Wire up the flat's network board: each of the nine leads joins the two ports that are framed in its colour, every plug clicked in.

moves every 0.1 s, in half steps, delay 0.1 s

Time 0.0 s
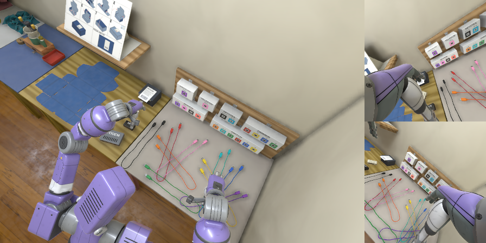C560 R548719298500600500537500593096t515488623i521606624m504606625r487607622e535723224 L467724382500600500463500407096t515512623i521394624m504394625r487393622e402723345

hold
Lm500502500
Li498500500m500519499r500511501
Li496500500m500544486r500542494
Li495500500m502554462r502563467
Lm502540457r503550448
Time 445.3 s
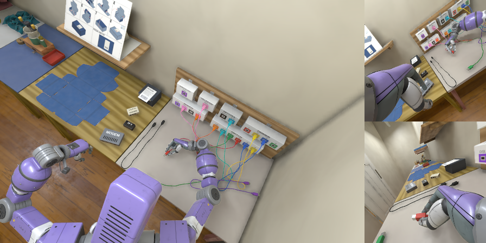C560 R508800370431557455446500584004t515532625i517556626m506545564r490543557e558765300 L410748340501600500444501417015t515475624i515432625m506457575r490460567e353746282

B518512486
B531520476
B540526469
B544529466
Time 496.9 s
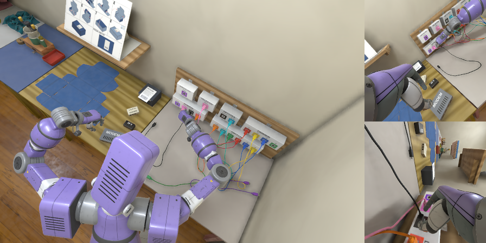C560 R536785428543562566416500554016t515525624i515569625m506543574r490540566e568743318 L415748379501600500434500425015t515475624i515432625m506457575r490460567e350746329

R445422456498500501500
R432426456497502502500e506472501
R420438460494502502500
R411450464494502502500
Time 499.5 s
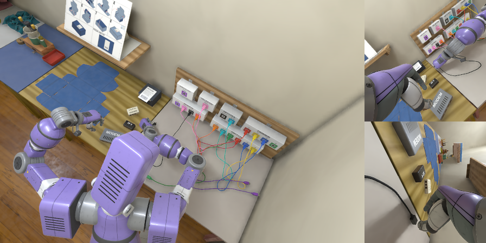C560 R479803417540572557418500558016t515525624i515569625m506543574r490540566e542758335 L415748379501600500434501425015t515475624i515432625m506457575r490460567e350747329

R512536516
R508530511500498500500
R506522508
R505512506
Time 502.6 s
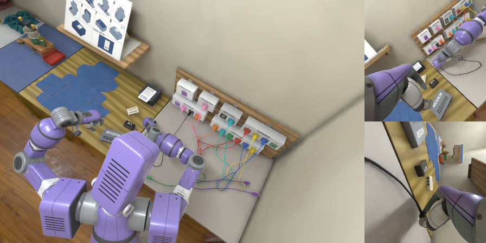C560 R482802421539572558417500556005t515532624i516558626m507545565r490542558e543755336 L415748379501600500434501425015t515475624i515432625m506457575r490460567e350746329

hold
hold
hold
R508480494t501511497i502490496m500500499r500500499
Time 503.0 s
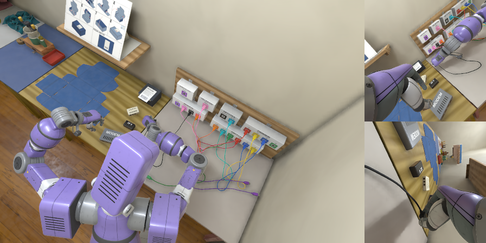C560 R482800421539572558417500556005t515532624i516558626m507545565r490542558e543754336 L415748379501600500434500425015t515475624i515432625m506457575r490460567e350746329

R518456487t501512497i502488496r500501499
R534434475500498500500t501513496i502487496m500500498r500501499
R548422464r500501499
R565418456498498501500t501514496i502486495
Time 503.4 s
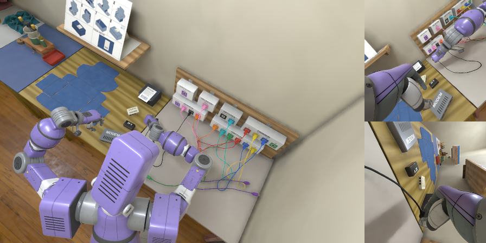C560 R487790417538572558416500555004t515532624i516558626m507545563r490543557e548750334 L415748379501600500434501425015t515475624i515432625m506457575r490460567e350746329

R571426454t502517494i503483493e572450453
R578434454t503520493i504481492e572452443
R581442452498498501500t503522492i504479491e568454437
R588444451t503524491i503476489
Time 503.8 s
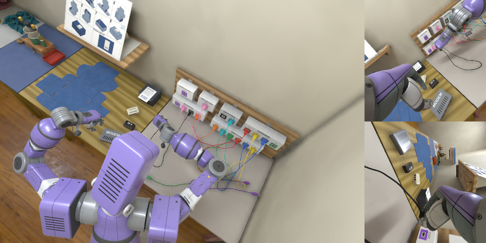C560 R504773407537572559416499554003t515533624i519558626m507545563r490543556e566738321 L415748379501600500434501425015t515475624i515432625m506457575r490460567e350747329

R590450453t504527489i502474487
R592452456
R595456456500498500500
R597462460
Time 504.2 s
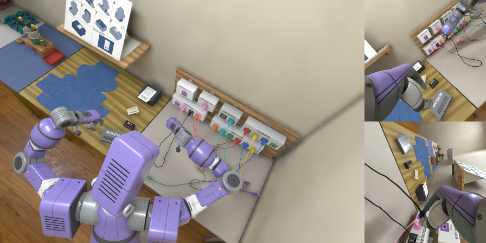C560 R523764397536572559415499553003t514533624i517557626m507545563r490543556e578732304 L415748379501600500434501425015t515475624i515432625m506457575r490460567e350747329

R602464463498498501500t505524491i503476490
R604470469t505522492i503478491
R605476474498498501500t504514496i501486495r500500499
R610480483t504512496i502488495
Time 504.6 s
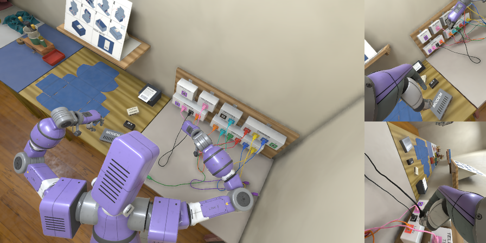C560 R544757390534573559414498552004t516533624i516558626m507545563r490543556e583728286 L415748379501600500434501425015t515475624i515432625m506457575r490460567e350747329

R609484496498498501500
R610490513t502513496
R605496526500498500500
R590500540500498500500t501515495i502484494e498496524
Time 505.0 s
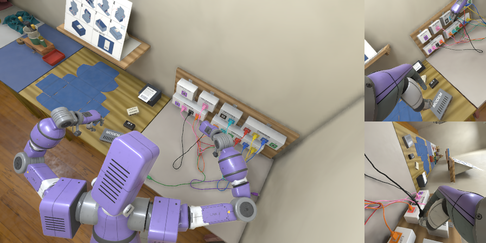C560 R566755392533574559414498551004t517533624i517558626m507545563r490543555e584728282 L415748379501600500434501425015t515475624i515432625m506457575r490460567e350747329

R570502547t501518494i502482493
R548502547t501520493i502479492
R533504538t502523491i503477490
R517500522t503525490i505475489
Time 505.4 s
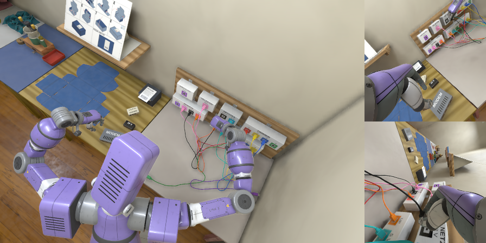C560 R578755401532574559413498550003t516533624i516558626m507545563r490543555e583728290 L415748379501600500434500425015t515475624i515432625m506457575r490460567e350746329

Rt501518494i503482493
R500500500t501512497i502487496
hold
hold
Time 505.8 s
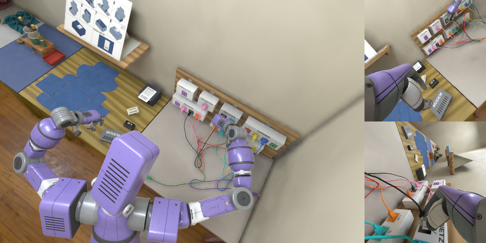C560 R579755402533574559414498550004t516532624i517558626m507545563r490543555e582728291 L415748379501600500434501425015t515475624i515432625m506457575r490460567e350746329

Ri501487495
hold
hold
hold
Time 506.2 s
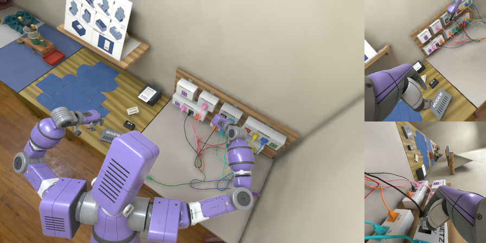C560 R579755402533574559414498550004t516532625i516558626m507545563r490543555e582728291 L415748379501600500434501425015t515475624i515432625m506457575r490460567e350746329

R504500505497498502500
R507498510492494503500
R508498514491492504500
R507498512491494504500
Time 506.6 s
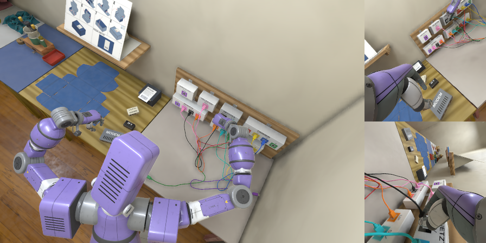C560 R580755403529577557412498547004t516532625i516558626m507545563r490543555e581728295 L415748379501600500434501425015t515475624i515432625m506457575r490460567e350746329

R503498508494496502500
R501498502
hold
hold
hold
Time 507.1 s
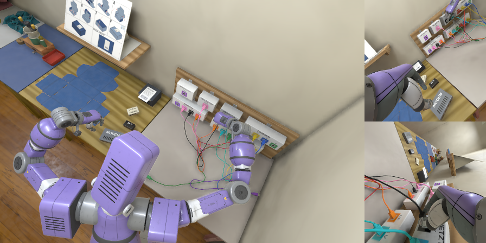C560 R580755404527578556411499546004t516532625i516558626m507545563r490543555e581728297 L415748379501600500434501425015t515475624i515432625m506457575r490460567e350746329

R500502500502500499500
R500502500503500498500t500513496
R501500502
R502500503503500500500
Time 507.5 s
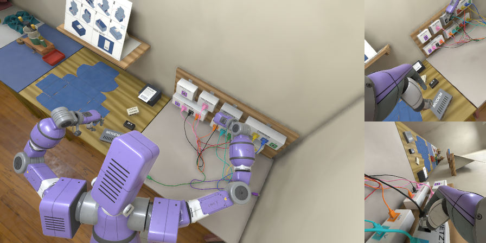C560 R580755404528577557411499546004t516532624i516558626m507545563r490543555e581728297 L415748379501600500434501425015t515475624i515432625m506457575r490460567e350746329

R504500505
R504500505
R504500505
R505500506
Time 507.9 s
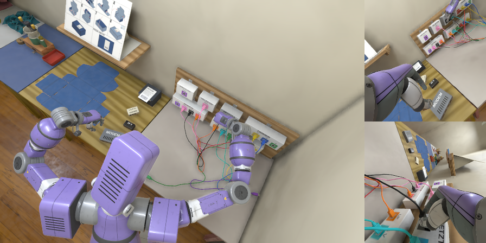C560 R581755405528577557411498546004t516532624i516558626m507545563r490543555e581728297 L415748379501600500434501425015t515475624i515432625m506457575r490460567e350746329

Rt501516495i503485495
Rt501518493i503482493r500500501
Rt501521492i504480491
R502500503t501523491i504477490
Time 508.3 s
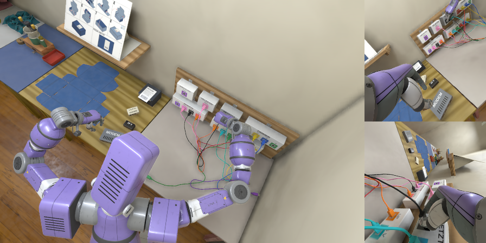C560 R581755405528577557411498546003t516533624i518558626m507545563r490543556e580728298 L415748379501600500434501425015t515475624i515432625m506457575r490460567e350746329

Rt501525490i503475488
Rt501526489i500474487
Rt502527489i504474488
Rt502526489
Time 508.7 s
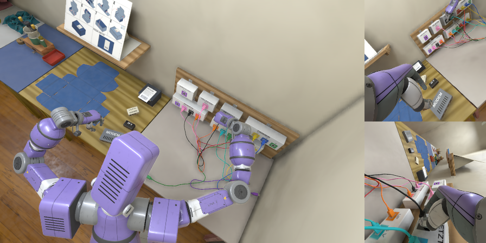C560 R581755405528577557411498546003t516533624i516557625m507545563r490543556e580728298 L415748379501600500434501425015t515475624i515432625m506457575r490460567e350746329

hold
Rt503529487i505471485
R506500505t503531486i505468484
R509500506t503532485i506468483
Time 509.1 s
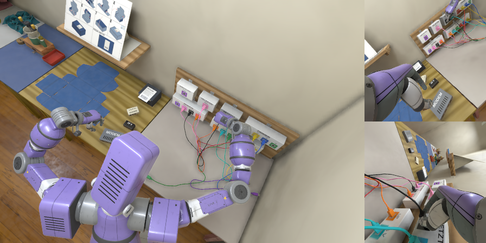C560 R581755405528577557411498546003t516534624i516558626m507545563r490543556e580728298 L415748379501600500434501425015t515475624i515432625m506457575r490460567e350746329

R512500509
R513502510
R513502510
R512502513
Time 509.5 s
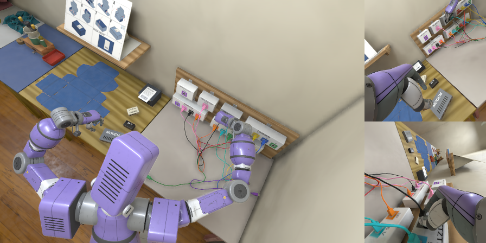C560 R582755406527577557411498545002t517534624i516558626m507545563r490543556e580728299 L415748379501600500434501425015t515475624i515432625m506457575r490460567e350746329

hold
hold
Rt500531486
hold
hold
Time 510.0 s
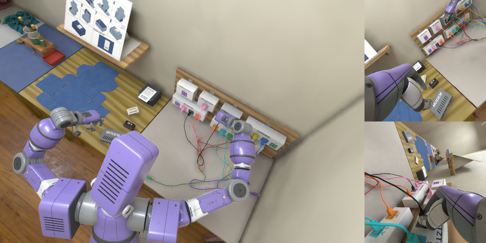C560 R582755406527577557411498545002t518534624i516558626m507545563r490543556e580728300 L415748379501600500434501425015t515475624i515432625m506457575r490460567e350746329

R510508507
R508510504
hold
hold
Rt500530486i507467482
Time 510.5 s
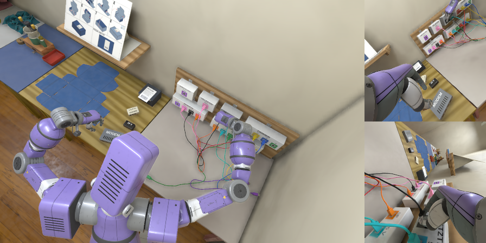C560 R582755406527577557411498545002t518534624i516558626m507545563r490543556e580728299 L415748379501600500434501425015t515475624i515432625m506457575r490460567e350746329

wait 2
R512504509
R514504512
Rt499530486i507466482
R513506510t502531486i507467482
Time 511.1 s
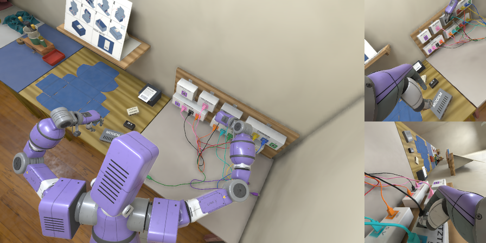C560 R582755406527577557411498545002t518534624i516558626m507545563r490543556e580728300 L415748379501600500434501425015t515475624i515432625m506457575r490460567e350746329

hold
hold
hold
R514508509t501534483i508464479
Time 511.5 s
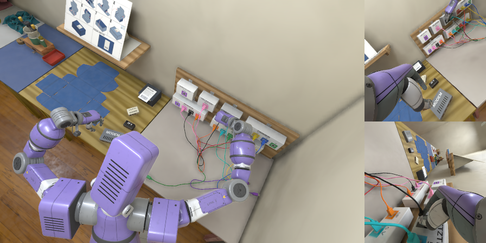C560 R582755407527577557411498545002t519534624i516558626m507545563r490543556e580728300 L415748379501600500434501425015t515475624i515432625m506457575r490460567e350746329

R516508511t501537481i508461477
R517508512i509461476
R519508516
Rt501536481
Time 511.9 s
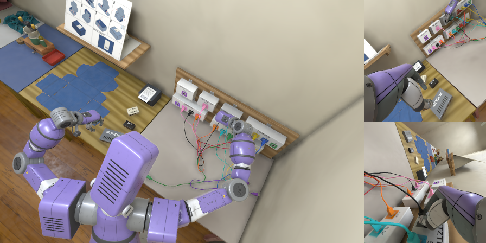C560 R583755407527577557411498545001t521537623i516560626m507545563r490543556e579728301 L415748379501600500434501425015t515475624i515432625m506457575r490460567e350746329

hold
hold
hold
hold
R511508504t497528485i509460478
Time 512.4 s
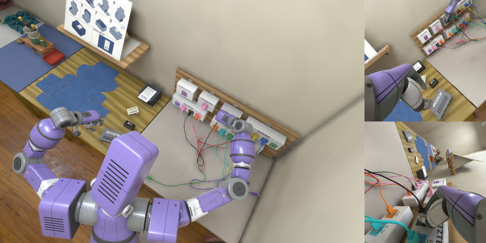C560 R583755407527577557411498545000t523540622i515562626m507545563r490543556e579728301 L415748379501600500434501425015t515475624i515432625m506457575r490460567e350746329

R507508500t497521491i506469487
Rt499508497i502489497
Rt501500500i500501500
Rt500499500i500501500
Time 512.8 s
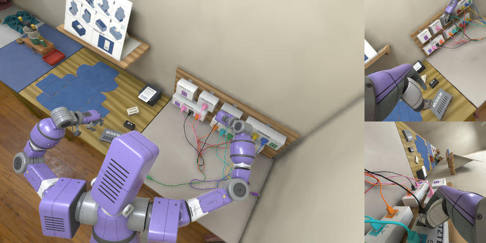C560 R583755407528577558411498545001t524539622i515564627m507545563r490543556e580729300 L415748379501600500434501425015t515475624i515432625m506457575r490460567e350746329

Rt500498500i500501500
Rt500498500i500500499
Rt498494501i499503499m500500502r500499501
Rt495493501i500502498r500498505
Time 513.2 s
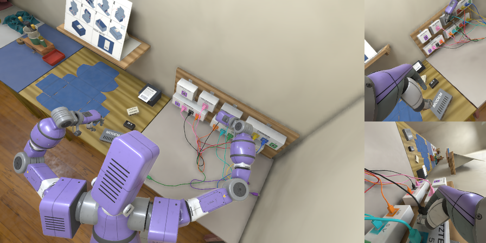C560 R584756407528577557411498546005t524536623i515566626m507545563r490543556e579729301 L415748379501600500434501425015t515475624i515432625m506457575r490460567e350746329

Rt494494502i500501499m500499507r500497507
Rt494496501i500499500m500499504r500498506
Rm500498505r500499505
Ri500498500m500499504
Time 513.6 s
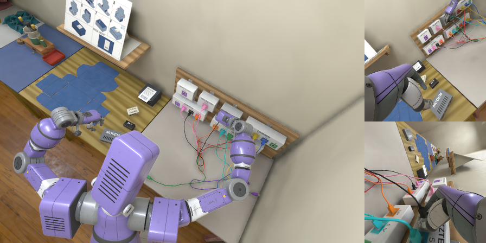C560 R584756407528577557411498546011t516529624i515567626m507543569r490540564e579729300 L415748379501600500434501425015t515475624i515432625m506457575r490460567e350746329

R499500498t498499500
R495502494505504496500
R490504487510506493500t499499500m499501502
R485506484513506490500
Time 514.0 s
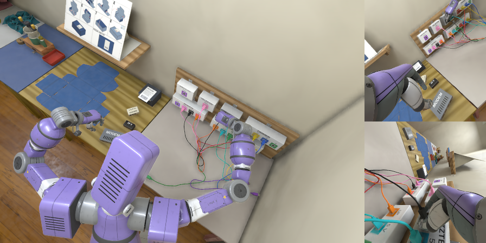C560 R583756407530575558412499547011t515529624i515566625m507542572r490540566e580729299 L415748379501600500434500425015t515475624i515432625m506457575r490460567e350746329

R485504484511506492500
R485504484511506492500m500501501
R485504484514506492500
R485506484514506492500
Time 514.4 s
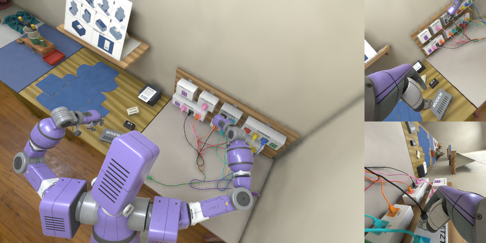C560 R581757403538568563414500551012t515528624i515566625m506543574r490540566e582729291 L415748379501600500434500425015t515475624i515432625m506457575r490460567e350746329

R486504485512506493500
R490502493
hold
R498500501500500500500
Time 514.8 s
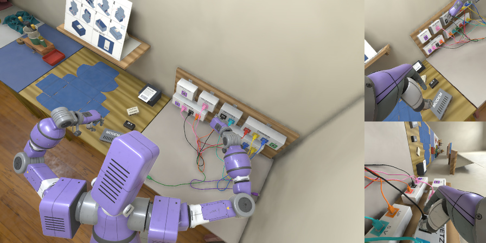C560 R578757401542562566416500554012t515528624i515566625m506544574r490540566e584729285 L415748379501600500434501425015t515475624i515432625m506457575r490460567e350746329

R500500500
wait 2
R500502500
R500504500t500502500i500497500
R500504500t500504500i500495500
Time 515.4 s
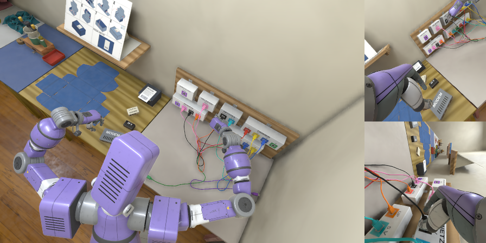C560 R578757401542562566416500554012t515528624i515566625m506544574r490540566e584729285 L415748379501600500434501425015t515475624i515432625m506457575r490460567e350746329

Ri500495500
Rt500504500i501494500
Rt500503500
Rt500503500
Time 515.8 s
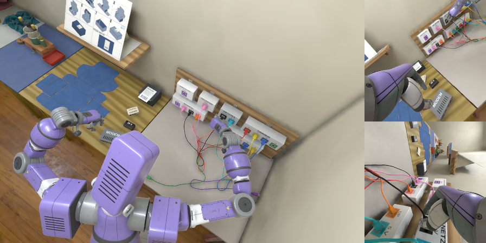C560 R578758401542562566416500554004t515533624i516559626m506544574r490540566e584729285 L415748379501600500434501425015t515475624i515432625m506457575r490460567e350746329

Ri500496499
Rt501509497i502490496m500500498r500500499
Rt500501500i500499500m500499500r500500501
Rt501507498i501493498m500500499r500500499
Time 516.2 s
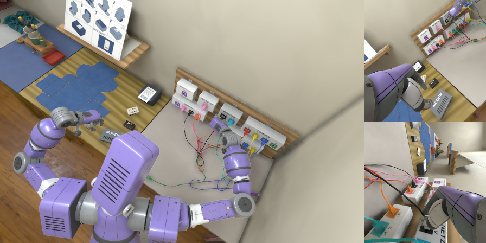C560 R578758401542562566416500554000t515537623i517554624m506544573r490540565e584729285 L415748379501600500434501425015t515475624i515432625m506457575r490460567e350746329

R500500500t501514495i502486494m500500497r500500497
Rt502519493i503481492m500500497
R501500502t501514495i502486494m500500497r500500497
R504500505t501512496i501489495m500500497r500500497
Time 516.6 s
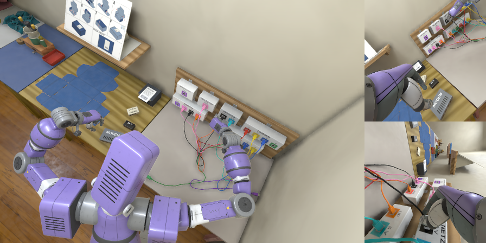C560 R578758401542562566416500554000t516538623i518553624m506544571r490540563e584729285 L415748379501600500434501425015t515475624i515432625m506457575r490460567e350746329

R506500508t500506498i498494498m500500497
R508496511t501505499i501495499m500500497r500501497
R510496510t500504499i500496499m500500497
R509494508t499503500i500496499
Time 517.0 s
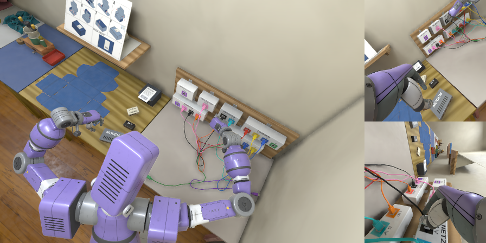C560 R579758402542562566416500554000t516537624i517555625m506544567r490540560e584729285 L415748379501600500434501425015t515475624i515432625m506457575r490460567e350746329

R508492504t499503499i500497499m500501500r500501500
Rt499503499m500500502r500500501
Rt499503499i500498499m500500503r500500502
Rt499502500i500499500m500499503r500500503
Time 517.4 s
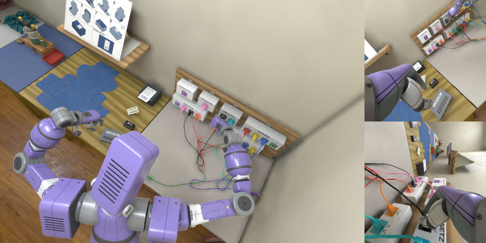C560 R579757402542562566416500554000t516535624i516555625m506544567r490541559e583729286 L415748379501600500434501425015t515475624i515432625m506457575r490460567e350746329

Rr500500503
Rm500500502
Rm500500502r500499502
hold
hold
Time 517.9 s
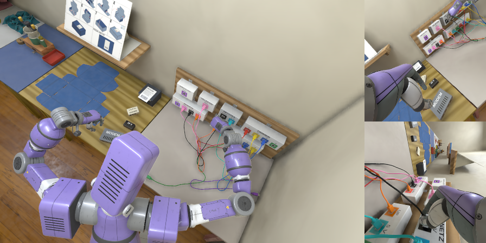C560 R579757402542562566416500554000t516535625i517554625m506543571r490540563e583729286 L415748379501600500434501425015t515475624i515432625m506457575r490460567e350746329

R505496506t500501500i500500499
R503494508t500501500i500499500m500500499r500501499
R503492508t500499500i500501500
R504492509
R507494510
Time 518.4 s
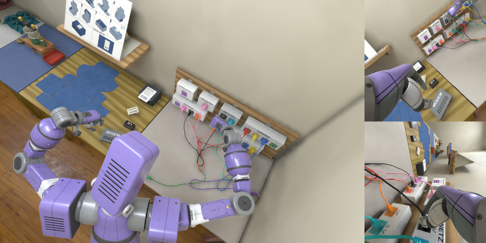C560 R579756402542562566416500554000t517534625i517554625m506543570r490541563e583729286 L415748379501600500434501425015t515475624i515432625m506457575r490460567e350746329

R510498510i499502501
Ri499503501
R509500508t498500500
Ri499504501
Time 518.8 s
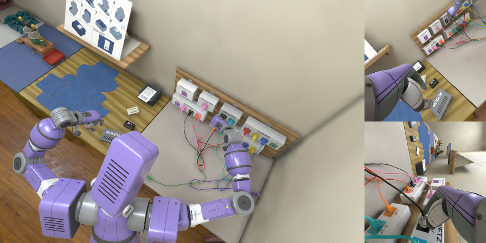C560 R579756403542562566416500554000t517534625i517554625m506543570r490541562e583729287 L415748379501600500434501425015t515475624i515432625m506457575r490460567e350746329

Rt497500500
hold
Ri499504501
hold
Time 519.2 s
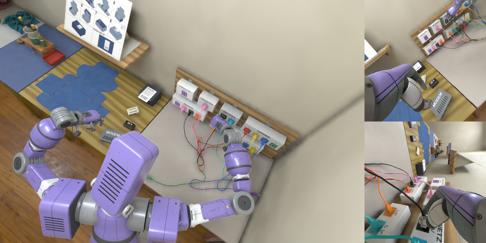C560 R579756403542562566416500554000t517534625i517555625m506543570r490541562e583729287 L415748379501600500434501425015t515475624i515432625m506457575r490460567e350746329

Rt496499499
Ri498504501
hold
hold
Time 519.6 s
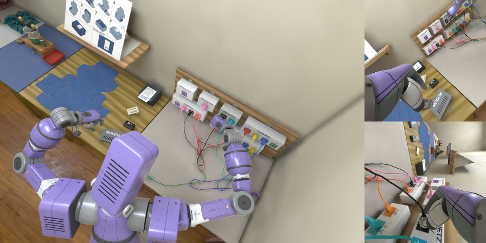C560 R579756403542562566416500553003t514533624i516557625m506543570r490541562e583729287 L415748379501600500434501425015t515475624i515432625m506457575r490460567e350746329

Rt501508498i501493498m500500503r500499503
Rt503517495i503485494m500500501r500499500
Rt504523492i504478490m500500497r500500497
R508502504t503522492m500500497r500500497
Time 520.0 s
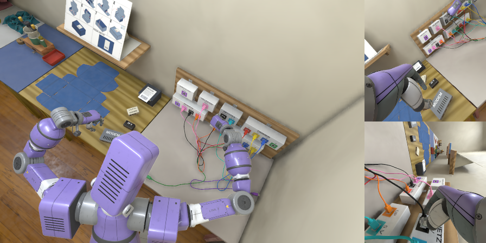C560 R579755403542562566415500553000t515535624i517556625m506543571r490540563e583729287 L415748379501600500434501425015t515475624i515432625m506457575r490460567e350746329

R507502502m500500497r500500497
Rm500500497r500501497
R508502507
R509502508m500500497r500501497
